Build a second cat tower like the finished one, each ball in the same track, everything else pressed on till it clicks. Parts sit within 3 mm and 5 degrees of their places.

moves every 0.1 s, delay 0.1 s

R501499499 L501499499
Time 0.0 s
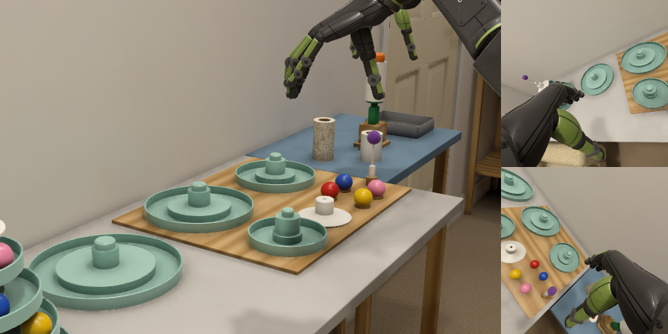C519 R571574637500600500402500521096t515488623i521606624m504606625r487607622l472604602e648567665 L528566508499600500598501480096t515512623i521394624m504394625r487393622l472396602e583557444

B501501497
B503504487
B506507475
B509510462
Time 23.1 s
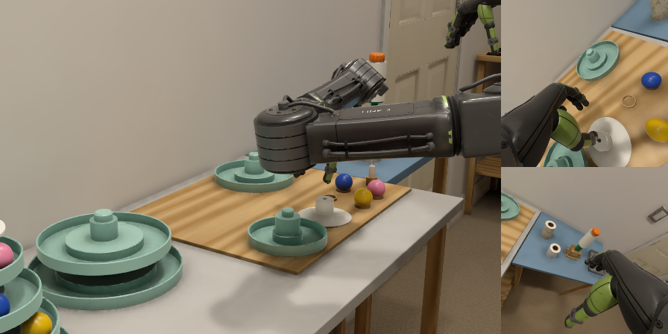C519 R625574664500600500437500578096t515488623i521606624m504606625r487607622l472604602e703567638 L534625594500600500575500434050t515485624i523421625m506421625r490460566l479461559e513585511

L548505512e514504539
L537507508500501500500e513506530
L524507504
L511504501
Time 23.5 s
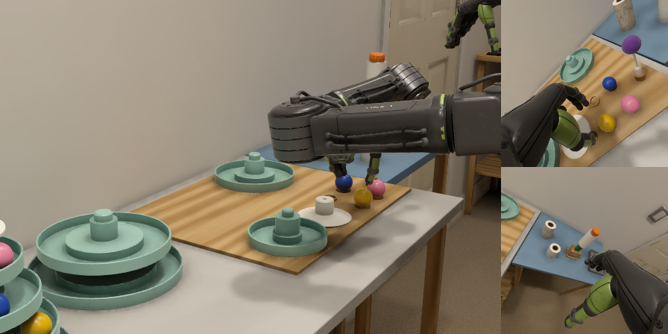C519 R626574664500600500437500578096t515488623i521606624m504606625r487607622l472604602e703567638 L554628600499600500574501433050t515485624i523421625m506421625r490460566l479461559e519587528

hold
hold
hold
hold
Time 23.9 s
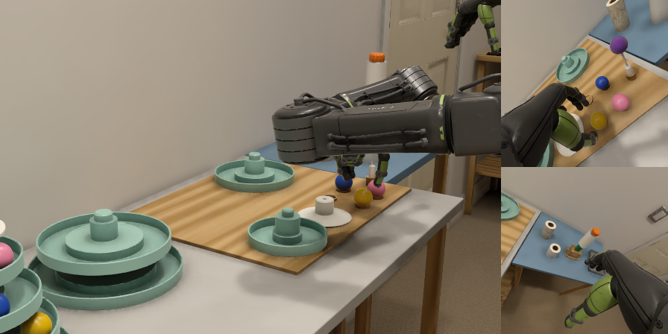C519 R625574664500600500437500578096t515488623i521606624m504606625r487607622l472604602e703567638 L557630601500600500574500432050t515485624i523421625m506421625r490460566l479461559e520588530

hold
L499500498
L498500498
L499500498
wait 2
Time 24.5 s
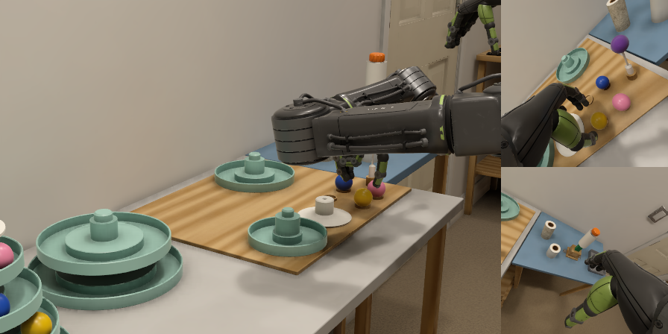C519 R625574664500600500437500578096t515488623i521606624m504606625r487607622l472604602e703567638 L557630601500600500574500432050t515485624i523421625m506421625r490460566l479461559e520588529

L501503500
L502508501
L502513501
L501515500t500494500i500505500m500505500
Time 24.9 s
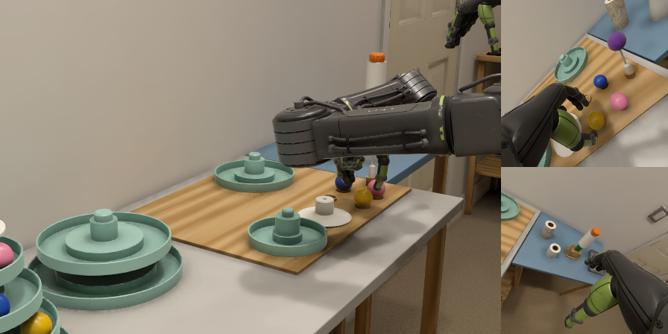C519 R625574664500600500437500578096t515488623i521606624m504606625r487607622l472604602e703567638 L557633601500600500574500432050t515485624i523421625m506421625r490460566l479461559e521589530

L500514500
L500513499i500505500m500505500
L500508499t500496500i500505500m500505500
L500504499i500505500m500505500
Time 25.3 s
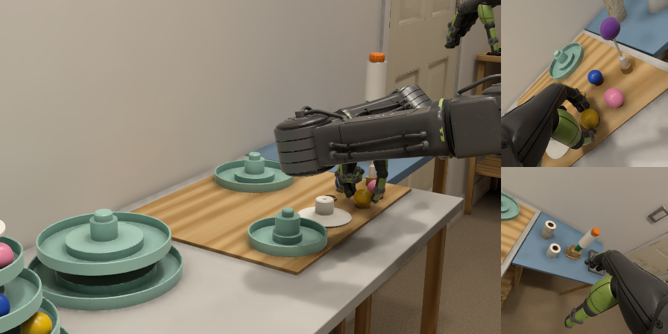C519 R625574664500600500437500578096t515488623i521606624m504606625r487607622l472604602e703567638 L558639601500600500574500432039t515480624i523426625m506426625r490460566l479461559e521593529

L500502499t500497500i500505500m500505500
Lt500502500i501500500m500505500
Li500499500m500502500
L499497498t500495499i500503499m500502499r500500499
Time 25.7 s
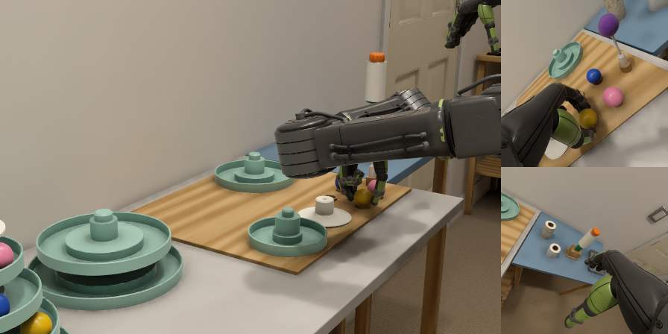C519 R625574664500600500437500578096t515488623i521606624m504606625r487607622l472604602e703567638 L558640602500600500574500432035t515480624i524429625m506431625r490460566l479461559e522594529

L496490498t500489498i499506499m500504498r500500497l500500497
L489482497t500492499i499504499m500502499
L475478494t500492499m500503499r500500497l501500497
L460478491t501491499i499504499m500504499r500500497l501499498e484482471
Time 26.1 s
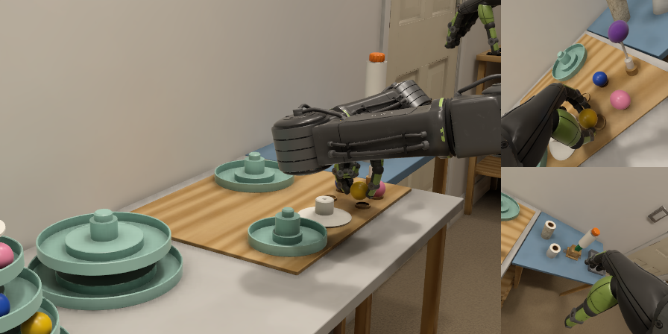C519 R626574664500600500437500578096t515488623i521606624m504606625r487607622l472604602e703567638 L554635601500600500574500432033t515478624i524430625m506431625r490460564l479461557e520592528

L452482488500501499500t501490498i500505499l501499498
L450486486i500506499m500505498r500500497l500500498
L450488484t501489498m500506498r500500497l500500498
L450489482t501488498i499507499l500500498
